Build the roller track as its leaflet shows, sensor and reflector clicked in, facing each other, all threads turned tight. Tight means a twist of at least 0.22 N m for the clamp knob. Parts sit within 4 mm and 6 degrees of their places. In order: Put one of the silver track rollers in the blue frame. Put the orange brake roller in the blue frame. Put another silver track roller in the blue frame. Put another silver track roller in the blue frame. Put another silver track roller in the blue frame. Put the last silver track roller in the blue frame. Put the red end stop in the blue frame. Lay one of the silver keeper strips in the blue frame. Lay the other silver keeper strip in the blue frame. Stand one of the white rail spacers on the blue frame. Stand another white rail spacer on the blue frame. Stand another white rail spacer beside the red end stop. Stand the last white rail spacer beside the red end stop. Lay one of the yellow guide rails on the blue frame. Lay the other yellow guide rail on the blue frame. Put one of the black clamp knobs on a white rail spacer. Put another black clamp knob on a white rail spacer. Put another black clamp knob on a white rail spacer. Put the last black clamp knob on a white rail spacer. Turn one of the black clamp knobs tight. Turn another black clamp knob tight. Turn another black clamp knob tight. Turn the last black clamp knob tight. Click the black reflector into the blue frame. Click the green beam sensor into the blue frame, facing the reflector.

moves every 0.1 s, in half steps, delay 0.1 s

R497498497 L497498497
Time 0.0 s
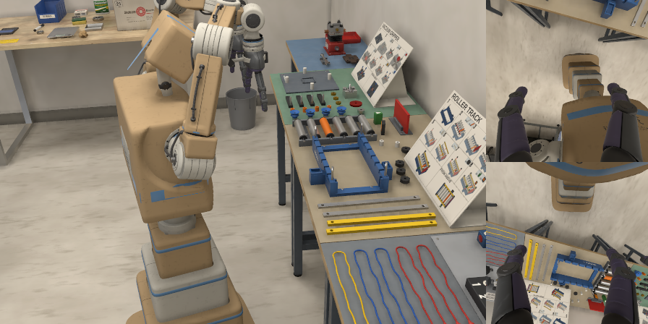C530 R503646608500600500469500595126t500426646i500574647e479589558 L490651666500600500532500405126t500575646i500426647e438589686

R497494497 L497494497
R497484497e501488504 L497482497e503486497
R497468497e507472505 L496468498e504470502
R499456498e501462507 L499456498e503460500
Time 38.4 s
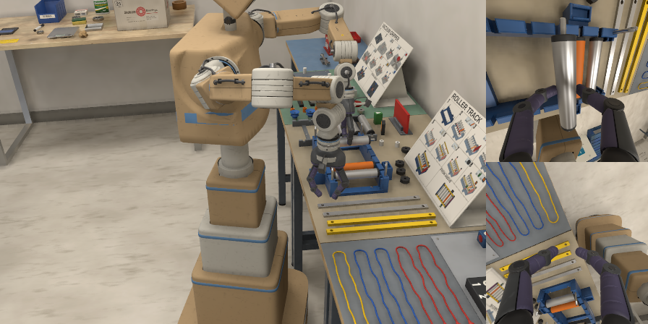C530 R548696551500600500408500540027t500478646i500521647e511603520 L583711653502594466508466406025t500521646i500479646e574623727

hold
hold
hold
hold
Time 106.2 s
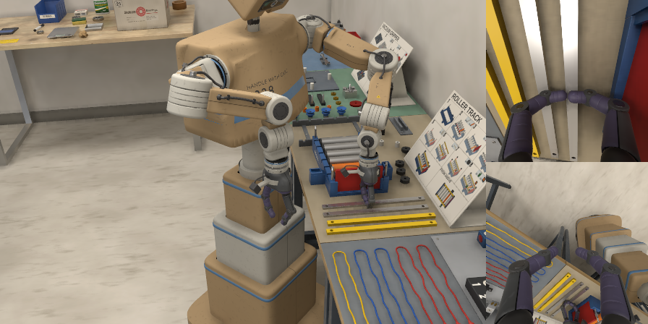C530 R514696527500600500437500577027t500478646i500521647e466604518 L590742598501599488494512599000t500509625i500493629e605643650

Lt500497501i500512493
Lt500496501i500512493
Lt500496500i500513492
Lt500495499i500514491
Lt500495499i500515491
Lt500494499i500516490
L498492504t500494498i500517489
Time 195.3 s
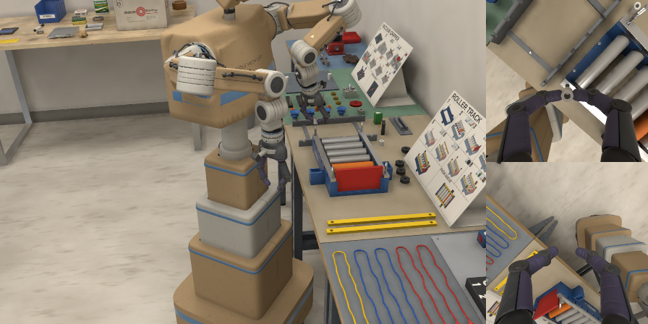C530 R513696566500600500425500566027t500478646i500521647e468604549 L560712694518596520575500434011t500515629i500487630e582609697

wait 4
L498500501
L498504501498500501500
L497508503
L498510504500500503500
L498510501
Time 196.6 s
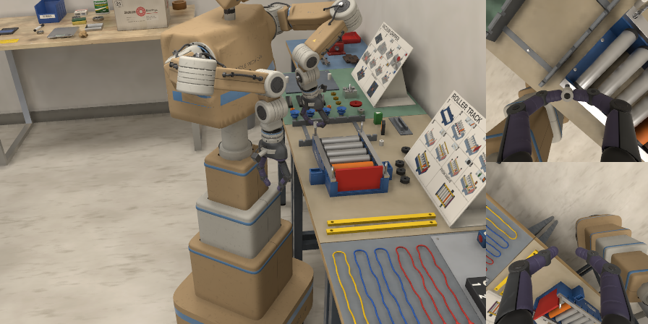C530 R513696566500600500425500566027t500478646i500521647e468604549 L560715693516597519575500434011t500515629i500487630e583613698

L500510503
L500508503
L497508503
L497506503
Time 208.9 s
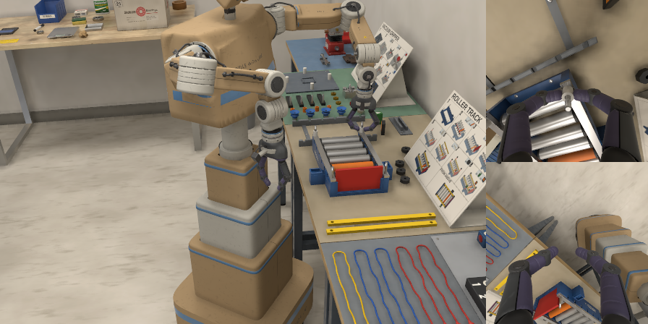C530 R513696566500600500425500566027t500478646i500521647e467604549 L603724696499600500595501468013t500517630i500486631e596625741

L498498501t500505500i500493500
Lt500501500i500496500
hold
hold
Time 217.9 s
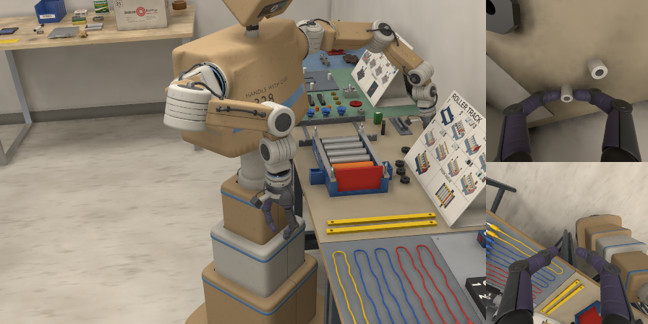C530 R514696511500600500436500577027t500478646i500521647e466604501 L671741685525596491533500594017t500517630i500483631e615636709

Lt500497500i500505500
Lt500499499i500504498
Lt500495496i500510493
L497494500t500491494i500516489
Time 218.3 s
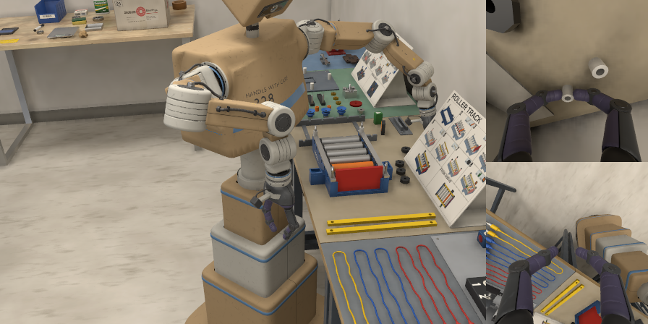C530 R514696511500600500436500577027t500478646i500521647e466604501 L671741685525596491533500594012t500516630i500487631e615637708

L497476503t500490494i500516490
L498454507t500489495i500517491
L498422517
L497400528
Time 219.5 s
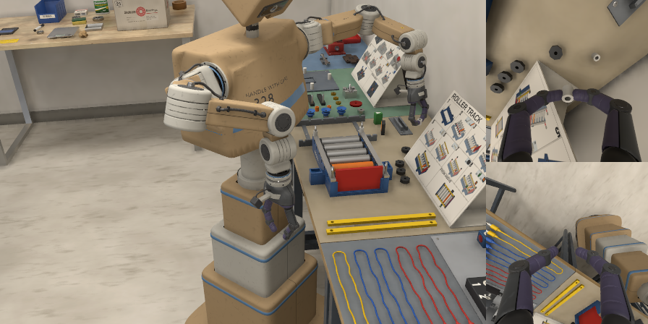C530 R514696511500600500436500577027t500478646i500521647e466604501 L650711678516598490572495569010t500515630i500488630e607625724

L397498429505564509500
L395498430505562509500
L399498432502562509500
L397498429500564510500e532488438
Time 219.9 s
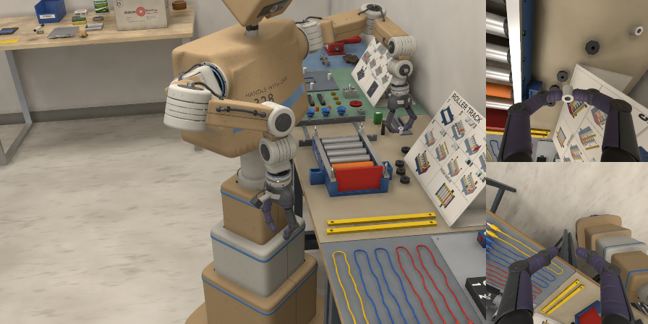C530 R514696511500600500436500577027t500478646i500521647e466604501 L628711663507599490596496529010t500515630i500488630e611623718

L398498431499562508500e533484427
L397498429498562510500e532492415
L397498429496564508500e530498409
L398498431493562508500e523502404
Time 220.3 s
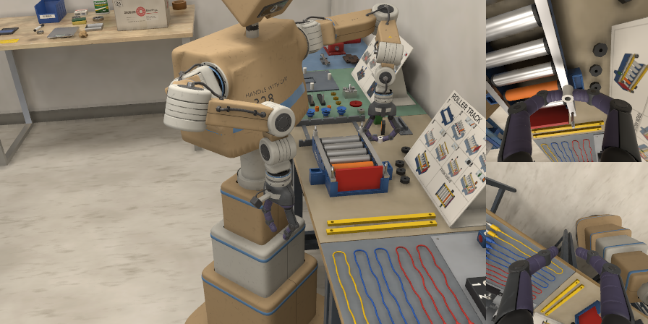C530 R514696511500600500436500577027t500478646i500521647e466604501 L607711647497599490598502482010t500515630i500488630e618621703

L398498431493562508500e518500395
L398498431492562509500
L400498434489560509500
L405498436488556507500
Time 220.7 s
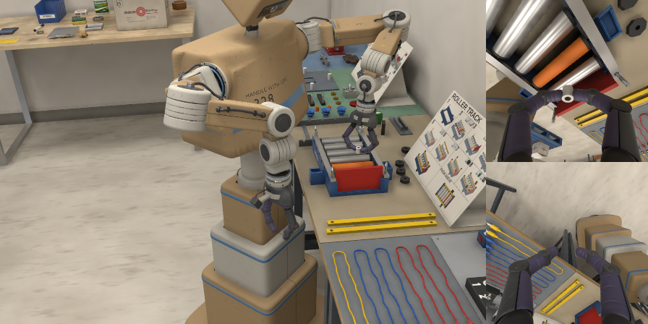C530 R514696511500600500436500577027t500478646i500521647e466604501 L585711632487599489579504439010t500515630i500488630e622621679

L418498446489548506500
L434496456491540505500
L453498471493528503500
L472498484494516502500
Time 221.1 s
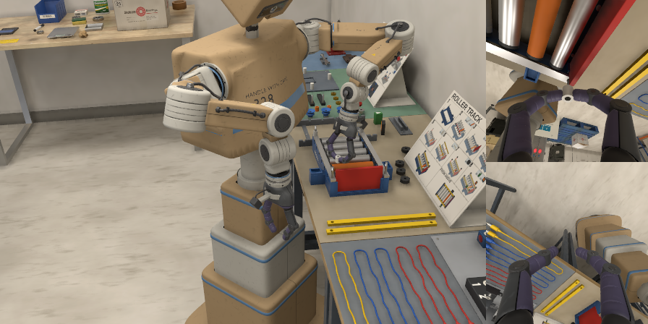C530 R514696511500600500436500577027t500478646i500521647e466604501 L566711619478597489550502414010t500515630i500488630e619624659

L488498494497508503500
hold
hold
hold
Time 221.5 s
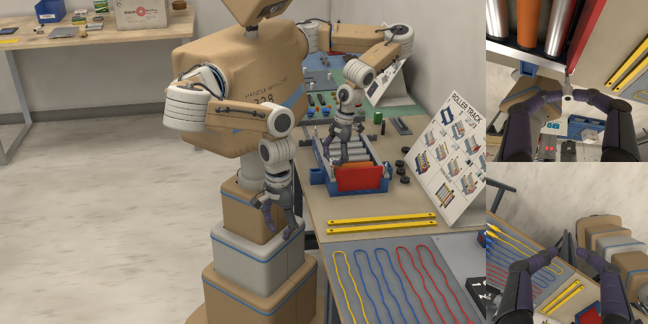C530 R514696511500600500436500577027t500478646i500521647e466604501 L563711616476596489543500410010t500515630i500488630e618625656

hold
L501498504
L502500506
hold
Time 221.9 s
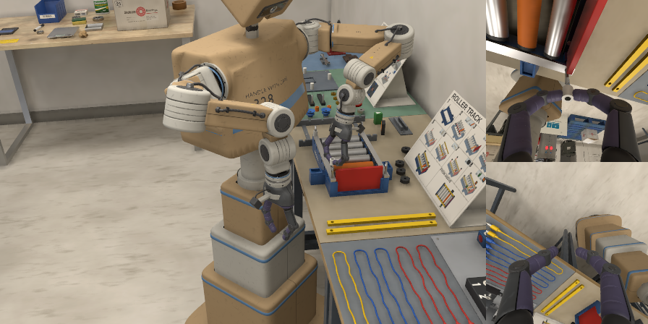C530 R514696511500600500436500577027t500478646i500521647e466604501 L563711617476596489543500410010t500515630i500488630e618625656

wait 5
L500500503
L500504503
L500508503501500502500
L500510503
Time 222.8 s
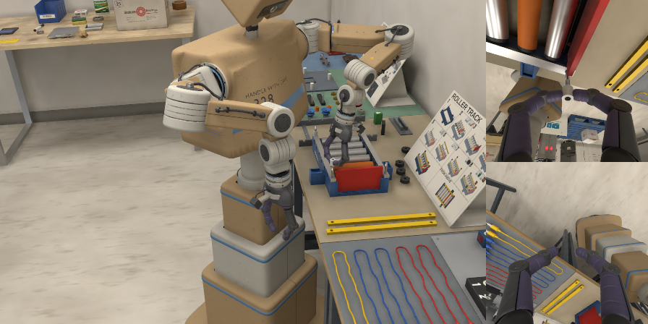C530 R514696511500600500436500577027t500478646i500521647e466604501 L563712617476596489543500410010t500515630i500488630e618626657

L498510504
L498508504
L500508503
L500510503e500504500
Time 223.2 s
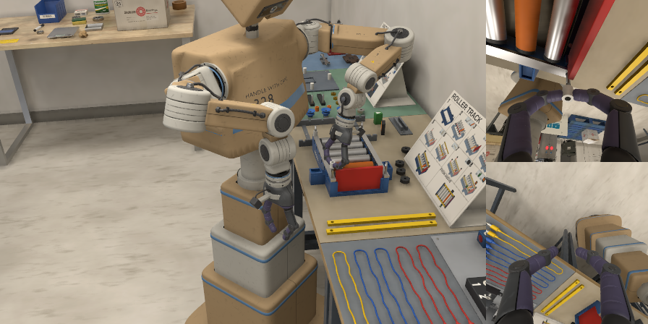C530 R514696511500600500436500577027t500478646i500521647e466604501 L563715617475596489543501410010t500515630i500488630e618628657

L500510503e497504497
L498508501
L498508501
L500508503
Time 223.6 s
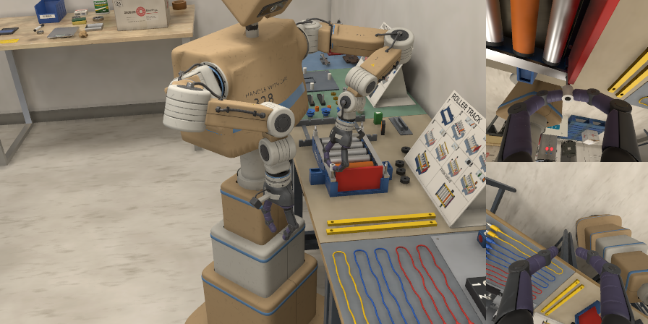C530 R514696511500600500436500577027t500478646i500521647e466604501 L563717617475596489543501410010t500515630i500488630e618629657

L500504503
hold
hold
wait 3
L500512503
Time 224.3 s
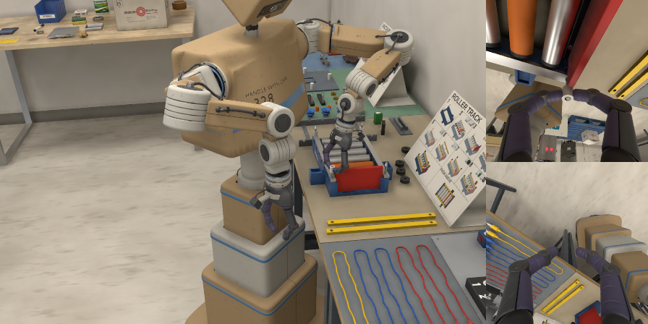C530 R514696511500600500436500577027t500478646i500521647e466604501 L563719617475596489543501410010t500515630i500488630e618630657

L500526503
L500524503
L500514503t500492495i500513492
L497508503t500497499i500505498
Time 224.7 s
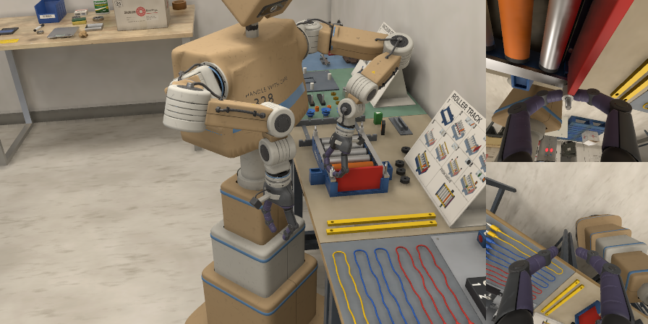C530 R514696511500600500436500577027t500478646i500521647e466604501 L563723617475596489543501410010t500515630i500488630e618633657

L497504503t500501500i500499500
Lt500503500i500497500
L500500503t500505500i500495500
Lt500508500i500491500
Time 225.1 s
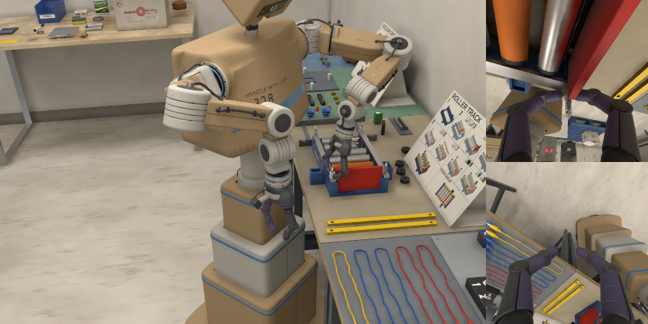C530 R514696511500600500436500577027t500478646i500521647e466604501 L563724617475596489543501410013t500517630i500487631e618635657

Lt500506500i500493500
Lt500501500i500496500
hold
hold
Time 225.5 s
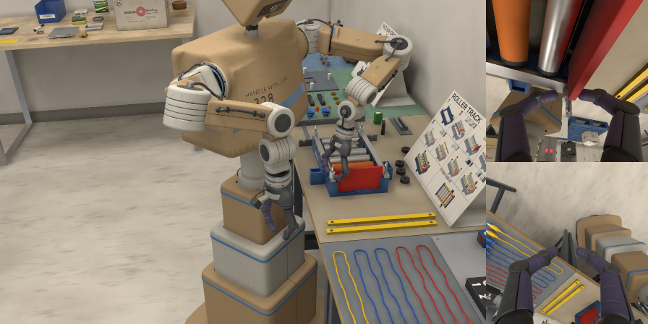C530 R514696511500600500436500577027t500478646i500521647e466604501 L563725617475596489543501410027t500523630i500479631e617635657

hold
hold
L500478503
L501454504t500501500i500499500
L512438518502500499500
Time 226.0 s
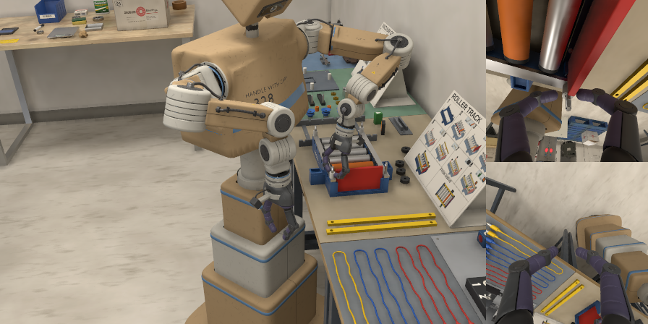C530 R514696511500600500436500577027t500478646i500521647e466604501 L563721617475596489543501410026t500522630i500479631e618633657

L529432536505498496500
L550452559508494494500
L571478579511490491500e512466582
L579494588512490490500e511478594
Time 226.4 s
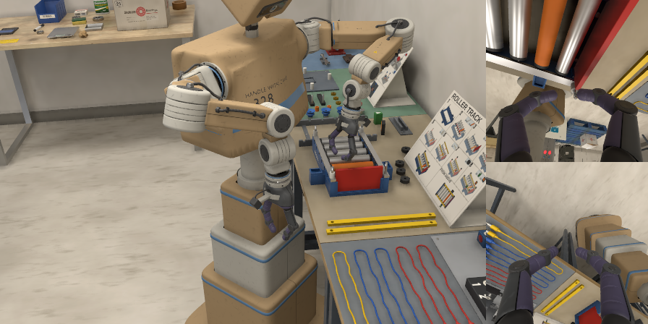C530 R514696511500600500436500577027t500478646i500521647e466604501 L572710627480598492547502412028t500523630i500478631e620623666

L581498591511492488500e505486601
L581498591511490488500e496488601
L580498590511490488500
L585498586510490487500
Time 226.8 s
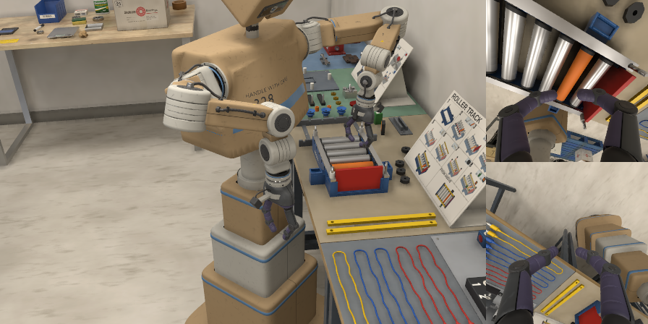C530 R514696511500600500436500577027t500478646i500521647e466604501 L590710646488599498554505416028t500523630i500478631e621619688

L588500583510490487500
L591500581510490487500
L593498577512490486500
L596498574512490486500
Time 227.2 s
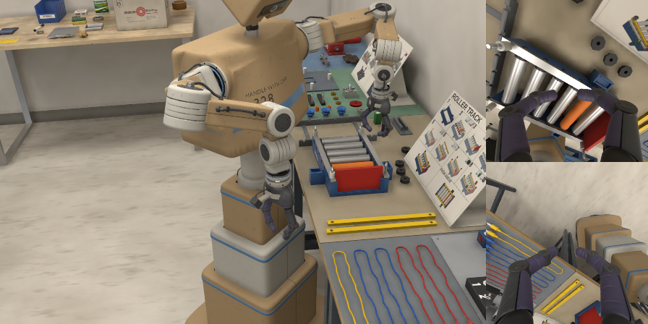C530 R514696511500600500436500577027t500478646i500521647e466604501 L610710664496600504561505421028t500523630i500478631e616620708

L598498570512490486500
L601498568510490484500e489500519
L604498565509490485500e493494511
L603498561509490485500
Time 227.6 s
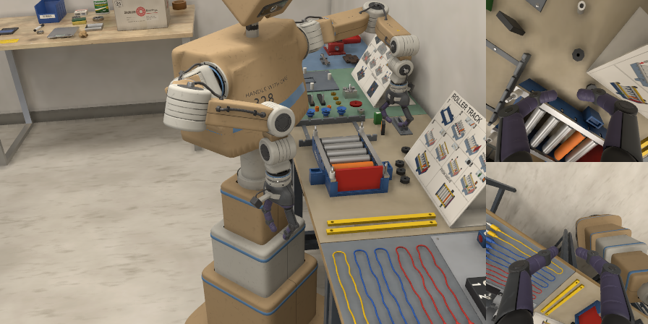C530 R514696511500600500436500577027t500478646i500521647e466604501 L632710679505599511567505426028t500523630i500478631e611621717

L606498561510490484500
L603502561509492482500
L596512556507492484500
L575536545507494487500
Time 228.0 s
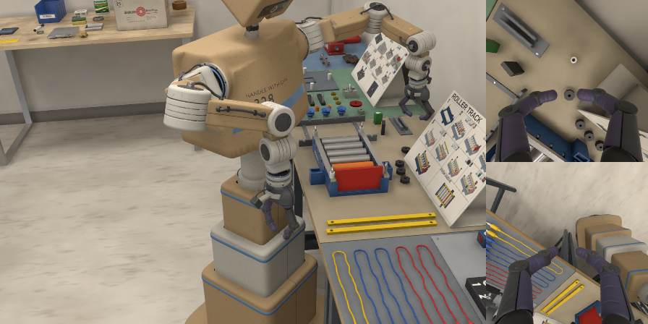C530 R514696511500600500436500577027t500478646i500521647e466604501 L655711693513598516573502431028t500523630i500478631e612621716

L549556529505496491500
L524552514
L508536504501500494500
L500516500
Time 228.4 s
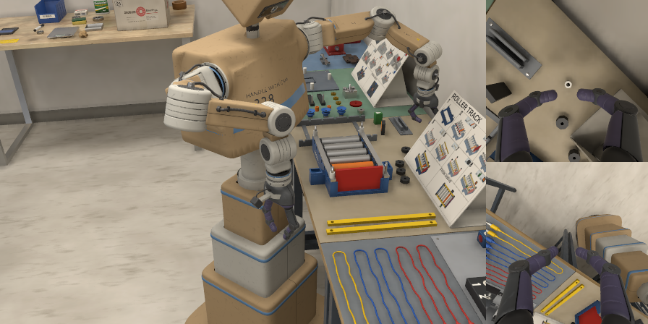C530 R514696511500600500436500577027t500478646i500521647e466604501 L665722698516597520575501434028t500523630i500478631e615625710

L497504500
hold
hold
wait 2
L494494499
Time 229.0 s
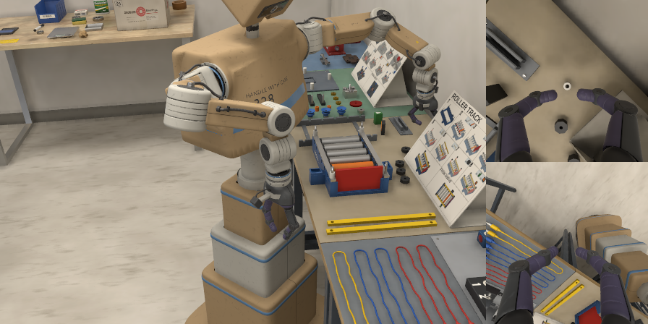C530 R514696511500600500436500577027t500478646i500521647e466604501 L665724698518596520575500433028t500523630i500478631e615626710

hold
L496496498
hold
hold
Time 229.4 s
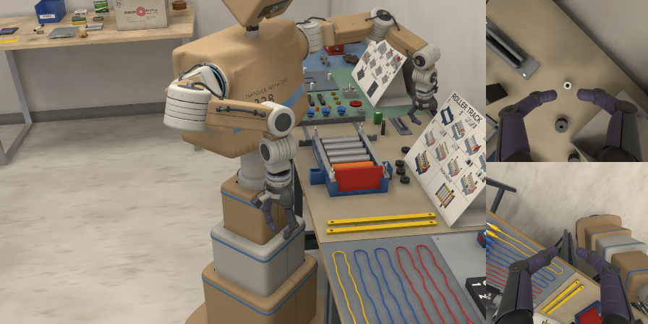C530 R514696511500600500436500577027t500478646i500521647e466604501 L664724698518596520575500433028t500523630i500478631e615626710

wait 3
L498510501
L498526501
L498546501
L498558501
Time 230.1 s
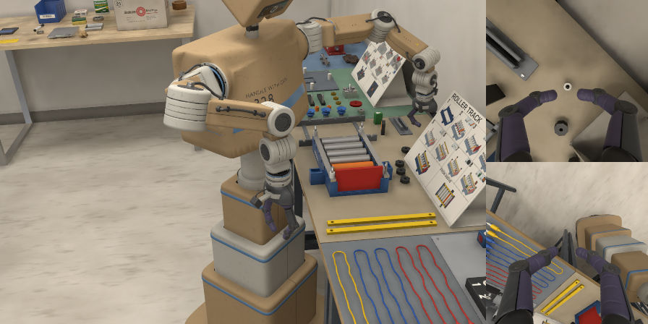C530 R514696511500600500436500577027t500478646i500521647e466604501 L665727698518596520575500433028t500523630i500478631e615628709

L497552500e505538478
L497536500t500495500i500505500e502534486
L496524501
L496516501t500495500i500505500
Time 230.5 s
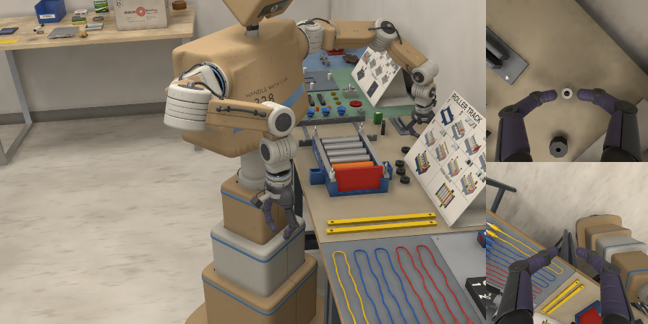C530 R514696511500600500436500577027t500478646i500521647e466604501 L665738698517596520575500434026t500522630i500479631e616635705

Li500505500
Lt500498500i500505500
L497496500t500498500i500505500
Lt500497500i500505500
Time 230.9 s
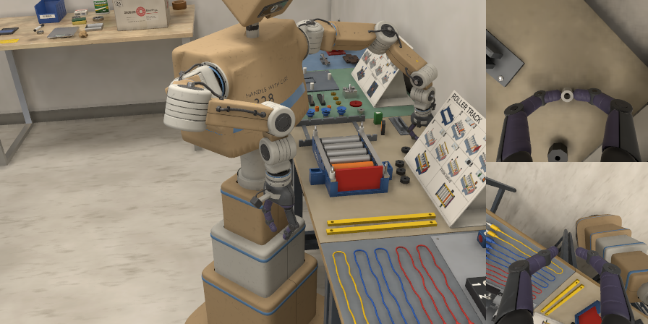C530 R514696511500600500436500577027t500478646i500521647e466604501 L665741698518596520575500433015t500517630i500485631e616636704

Lt500499499i500503498
Lt500495497i500510494
L497494500t500491494i500516490
L497476500t500490494i500516490
L497452500t500489494i500517490
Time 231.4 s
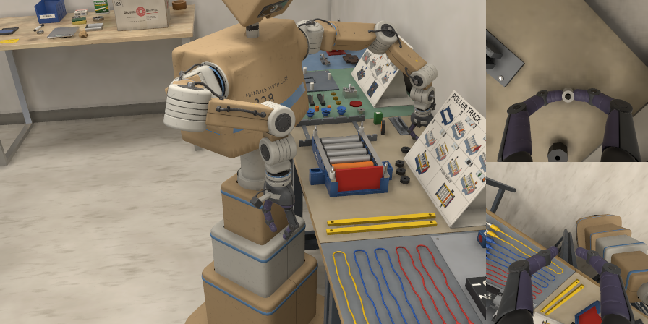C530 R514696511500600500436500577027t500478646i500521647e466604501 L665741698518596520575500433010t500515629i500488630e616636704

L497420500
L493396498
L474394487501502502500
L450408473501506502500
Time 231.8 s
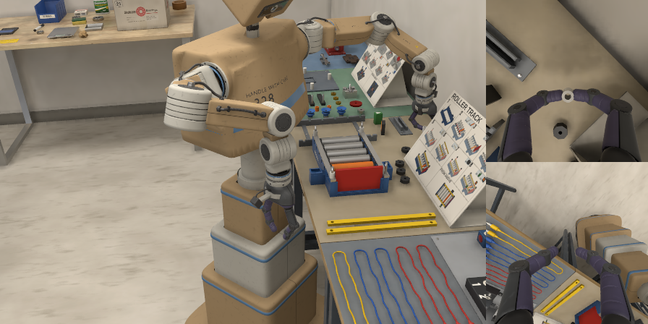C530 R514696511500600500436500577027t500478646i500521647e466604501 L664725698518596519574499433010t500515629i500488630e614628711

L425438455501508502500
L405468443501510502500
Re503500500 L400490437501512502500e509488485
L398496428500514503500e518482465
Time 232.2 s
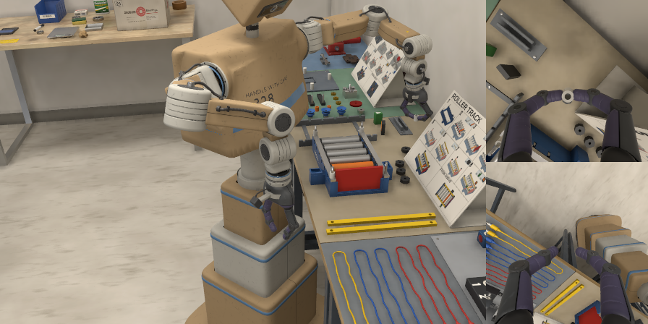C530 R514696511500600500436500577027t500478646i500521647e466604501 L650711689520596518570499429010t500515629i500488630e611624717

L406498422500514503500e529476438
L411498415500514503500e537468411
L419498409501514504500e536470386
L425498401501514504500e530468365
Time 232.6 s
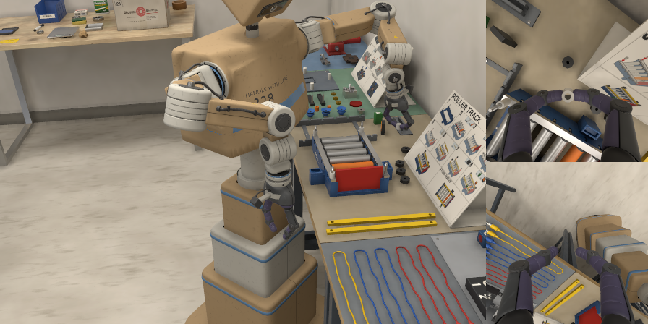C530 R514696511500600500436500577027t500478646i500521647e466604501 L630711671522596516562499421010t500515629i500488630e617619706

L436498398500512503500e518474363
L443498392498512501500e501476355
L454500388498514501500e486478362
L465498390500514500500e477488380
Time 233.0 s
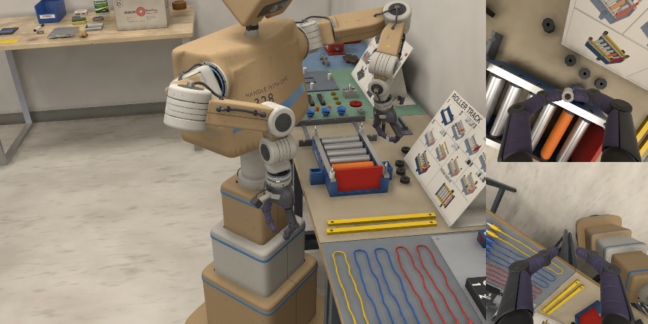C530 R514696511500600500436500577027t500478646i500521647e466604501 L616711648523596514554500416010t500515629i500488630e621613675

L471496397500512500500
L476496409498510501500
L483498434498508501500
L491498463
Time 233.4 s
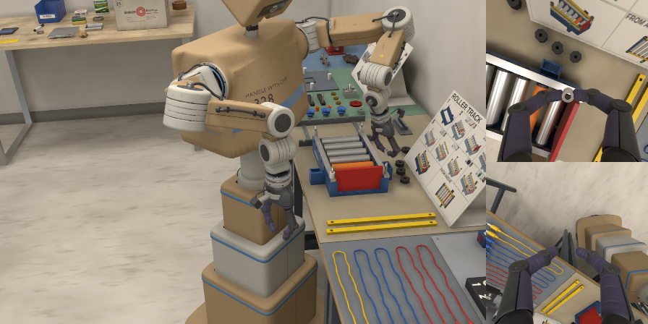C530 R514696511500600500436500577027t500478646i500521647e466604501 L610711625524596513546500411010t500515629i500488630e615611651

L495498484
hold
hold
hold
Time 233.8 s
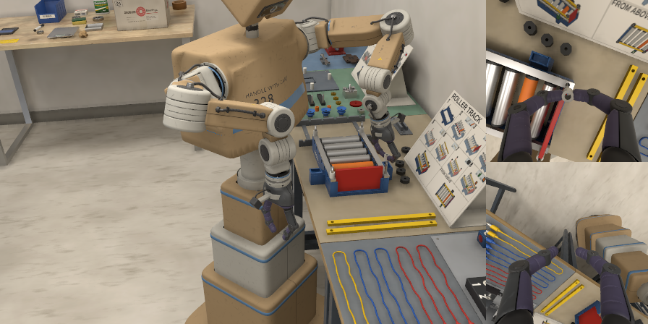C530 R514696511500600500436500577027t500478646i500521647e466604501 L608711619524596512544500410010t500515629i500488630e613612647

hold
L500498503500502500500
L502498506
hold
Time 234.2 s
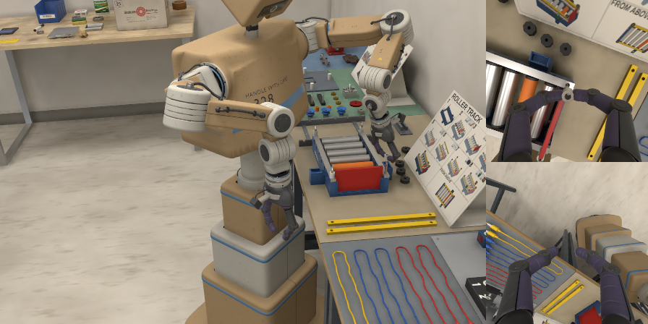C530 R514696511500600500436500577027t500478646i500521647e466604501 L609711620524596512543500410010t500515629i500488630e613612647

hold
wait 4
L500502503
L498506504
L498508504
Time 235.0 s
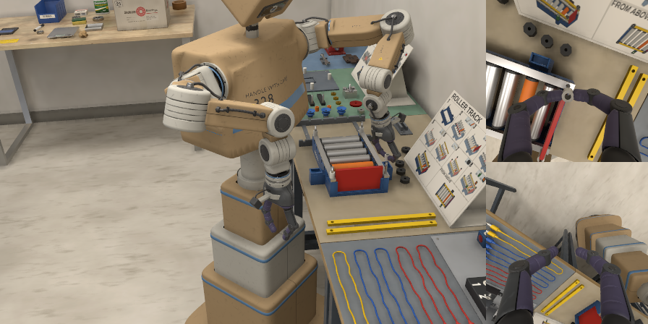C530 R514696511500600500436500577027t500478646i500521647e466604501 L609712620524596512543500410010t500515629i500488630e613612648

L498508504
L500510503
L500510503
L500508503
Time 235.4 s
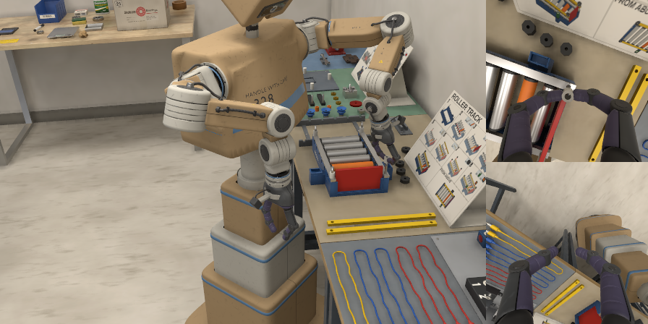C530 R514696511500600500436500577027t500478646i500521647e466604501 L609714620524596512543500410010t500515629i500488630e614614647

L500508503
L498508504
L498508504
L500510503
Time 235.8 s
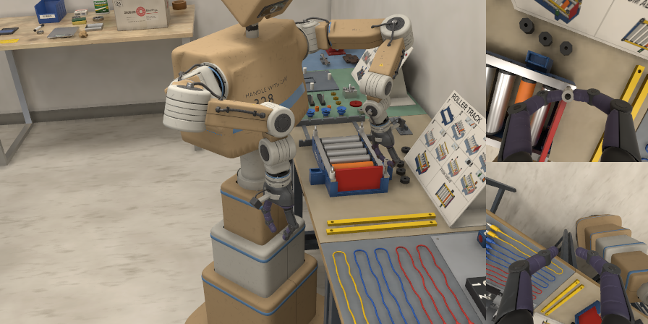C530 R514696511500600500436500577027t500478646i500521647e466604501 L609716620524596512543500410010t500515629i500488630e614616647

L500510503
hold
hold
hold
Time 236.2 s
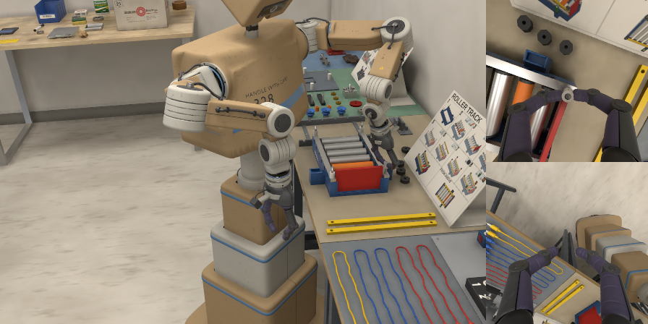C530 R514696511500600500436500577027t500478646i500521647e466604501 L609719620524596512543500410010t500515629i500488630e614617647

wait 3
L500512503
L500526503
L500524503
L500514503t500492496i500513493
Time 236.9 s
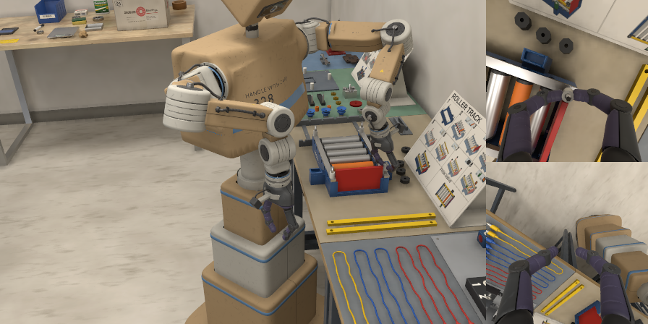C530 R514696511500600500436500577027t500478646i500521647e466604501 L609722620524596512543500410010t500515629i500488630e614620646

L500508503t500497499i500505498
L500504503t500501500i500499500
Lt500503500i500497500
Lt500505500i500495500
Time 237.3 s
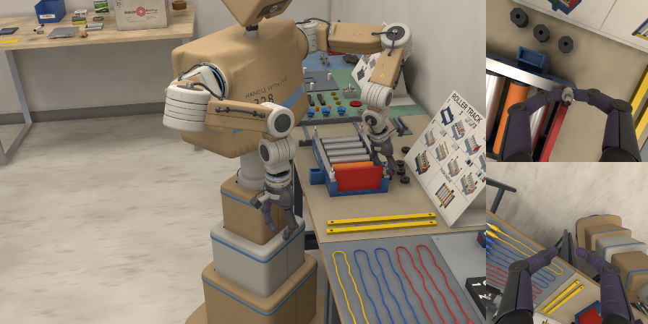C530 R514696511500600500436500577027t500478646i500521647e466604501 L609724620524596512543500410011t500516630i500487631e613622646

Lt500507500i500491500
Lt500505500i500493500
Lt500501500i500496500
hold
